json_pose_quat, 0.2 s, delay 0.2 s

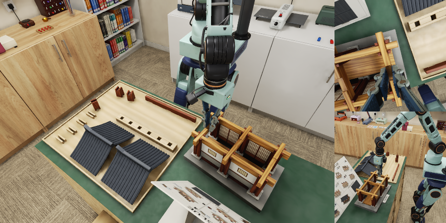R 445 241 147, 0 1 -100, -11 -99 -1, 11. Base. Camera 880 407 691, -54 -43 -72, -57 82 -6
{"arm": {"position": [0.445, 0.241, 0.147], "rotation": [0.006, -0.998, 0.057, 0.002], "gripper": 0.011}, "base": [0.000, 0.000, 0.000]}

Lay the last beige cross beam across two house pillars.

{"arm": {"position": [0.445, 0.241, 0.146], "rotation": [0.006, -0.998, 0.057, 0.007], "gripper": 0.026}}
